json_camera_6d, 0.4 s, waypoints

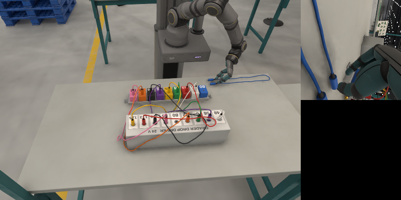R 377 -113 1094, -70 56 44, 11 70 -71, 9, tips 13 24 104, 13 54 105, 5 36 62. Base. Camera 748, -1 -69 -72
{"arm": {"position": [0.377, -0.113, 1.094], "rotation": [0.707, 0.445, 0.550, 0.110, 0.699, -0.707], "gripper": 0.009, "thumb": [0.013, 0.024, 0.104], "index": [0.013, 0.054, 0.105], "middle": [0.005, 0.036, 0.062]}, "base": [0.000, 0.000, 0.000]}

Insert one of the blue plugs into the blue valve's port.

{"arm": {"position": [0.361, -0.093, 1.114], "rotation": [0.713, 0.444, 0.542, 0.104, 0.698, -0.708], "gripper": 0.006, "thumb": [0.013, 0.027, 0.103], "index": [0.014, 0.050, 0.104], "middle": [0.005, 0.036, 0.061]}, "base": [0.000, 0.000, 0.000]}
